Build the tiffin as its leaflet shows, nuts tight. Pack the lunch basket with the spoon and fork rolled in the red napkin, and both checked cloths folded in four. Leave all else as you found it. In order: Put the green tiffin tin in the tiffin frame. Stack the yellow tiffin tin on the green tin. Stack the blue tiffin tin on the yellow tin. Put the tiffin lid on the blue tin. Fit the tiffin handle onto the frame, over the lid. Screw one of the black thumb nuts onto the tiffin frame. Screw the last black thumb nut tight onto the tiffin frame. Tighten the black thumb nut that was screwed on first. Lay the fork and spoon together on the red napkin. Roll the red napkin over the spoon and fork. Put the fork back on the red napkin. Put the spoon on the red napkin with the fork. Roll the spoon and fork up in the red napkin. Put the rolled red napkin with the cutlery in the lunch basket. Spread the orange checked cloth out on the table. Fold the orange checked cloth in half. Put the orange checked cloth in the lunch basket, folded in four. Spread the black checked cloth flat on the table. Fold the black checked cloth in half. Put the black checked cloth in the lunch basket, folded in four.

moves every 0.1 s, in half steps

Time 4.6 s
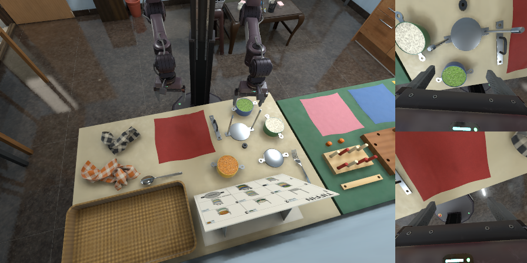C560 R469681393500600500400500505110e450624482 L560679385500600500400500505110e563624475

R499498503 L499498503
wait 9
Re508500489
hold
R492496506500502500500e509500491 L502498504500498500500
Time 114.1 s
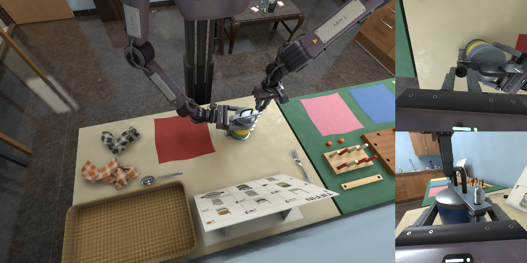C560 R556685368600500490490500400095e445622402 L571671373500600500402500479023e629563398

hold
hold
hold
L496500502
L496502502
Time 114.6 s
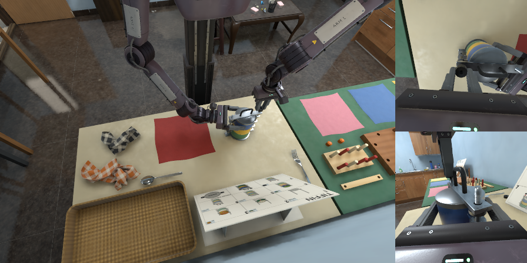C560 R556685368600500490490500400095e445622402 L571672373500600500402500479023e629563398

L499504503
L499504503
hold
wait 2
L499500503
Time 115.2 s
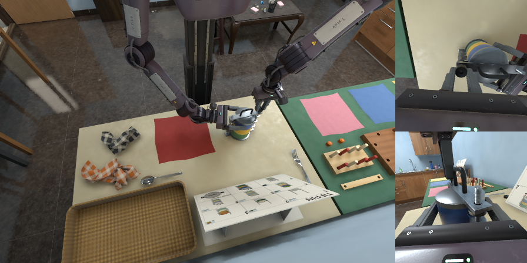C560 R556685368600500490490500400095e445622402 L571673373500600500402500479023e629564398

L499502503
L499504503
hold
L496500502
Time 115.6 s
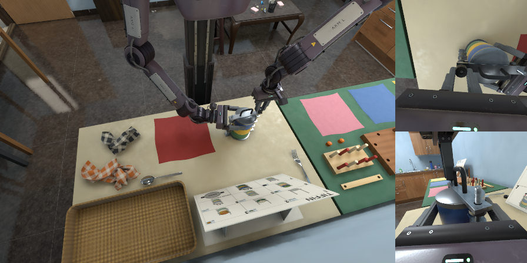C560 R556685368599500490490500401095e445622402 L571674373500600500402500479023e629564398

hold
hold
hold
L499502503
hold
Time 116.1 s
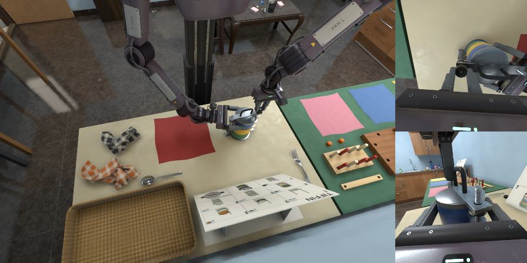C560 R556685368599500490490500401095e445622402 L571674373500600500402500479023e629564397

L499504503
R498498501
hold
L496500502500500500500
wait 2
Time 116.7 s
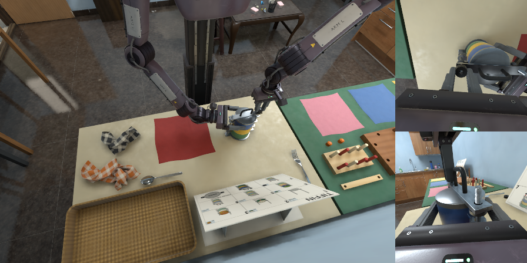C560 R556685368600500490490500400095e445622402 L571674373500600500402500479023e629565397

L496502502
L496504502
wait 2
L499506503500530500500
L499506503500558500500e496488488
L501504502500568500500
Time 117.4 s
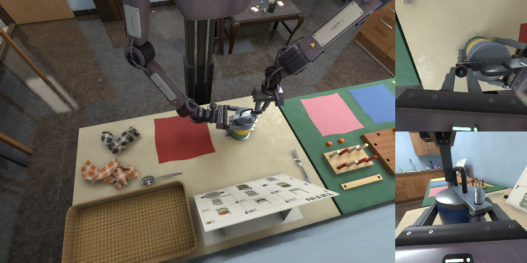C560 R556685368600500490490500400095e445622402 L571675373500600500400500500023e628563396

L500504500500570500500
L500504500500568500500e494488487
L500504500500568500500e494496492
L500504500500570500500e500502500
